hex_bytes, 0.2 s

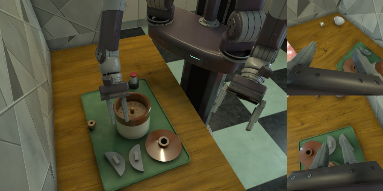R -81 586 433, 18 70 -69, -97 0 -25, 35. L 258 506 378, -49 50 -72, -85 -7 52, 94. Base. Camera 779, 0 73 68, 100 0 0

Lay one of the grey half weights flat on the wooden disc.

8AF92B9A590E7A96F7A1C801800805800800800000800800800
